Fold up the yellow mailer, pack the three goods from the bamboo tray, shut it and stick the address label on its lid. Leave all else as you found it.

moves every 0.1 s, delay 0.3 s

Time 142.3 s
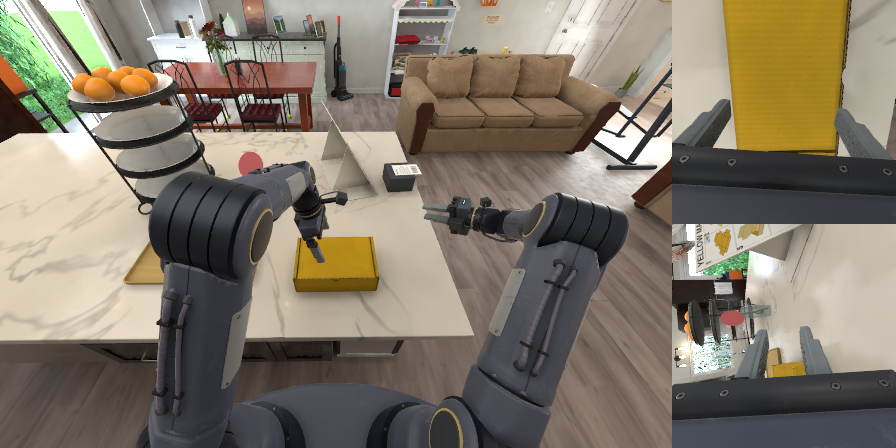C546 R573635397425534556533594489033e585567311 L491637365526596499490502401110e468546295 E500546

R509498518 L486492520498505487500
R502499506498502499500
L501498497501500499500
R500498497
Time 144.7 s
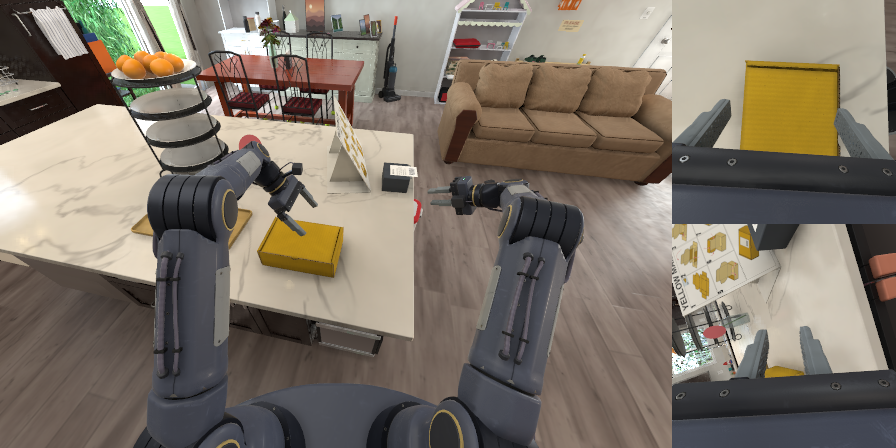C546 R581635412434550556538587468033e581573317 L481632382556582489476503403110e451559314 E500546

B489454525
B491462521
B493472516
B496482510
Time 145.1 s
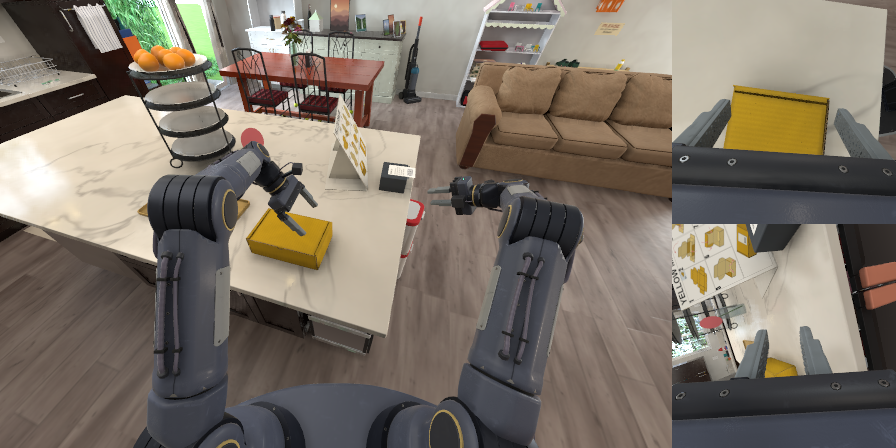C546 R581635412434550556538587467033e580573317 L481632382556582489476503403110e449559315 E500546

B498491505
B499492504
B499484509
B498471516
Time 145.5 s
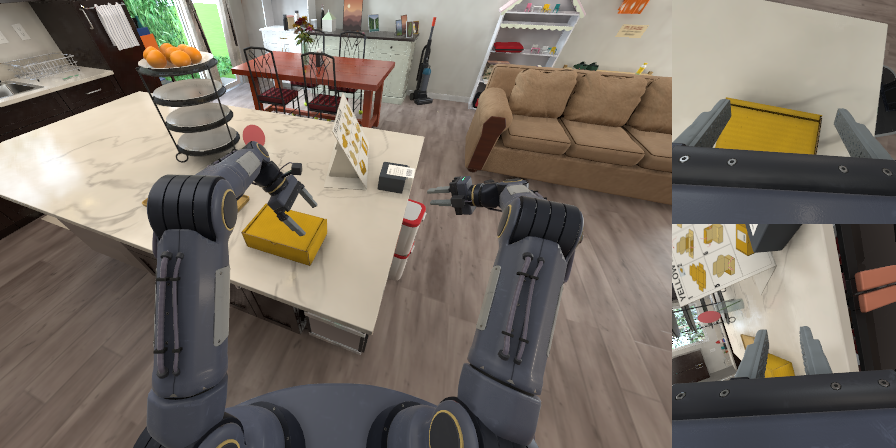C546 R580635412434550556538587468033e581573317 L480632382556582489476503403110e450559314 E500546

B497458522
B497448527
L502499499 B497442531
B496438533
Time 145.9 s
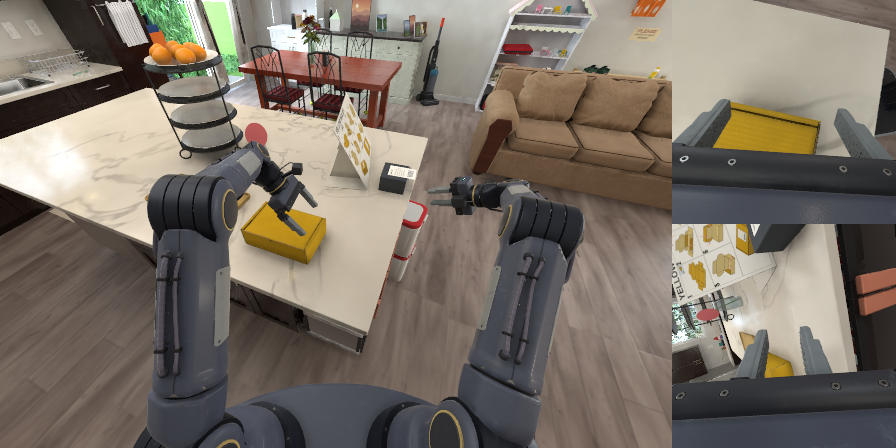C546 R581635411434550556538587467033e581573316 L481632382557582489476503403110e451559314 E500546

B496437534
B497441532
B497445529
B497455524
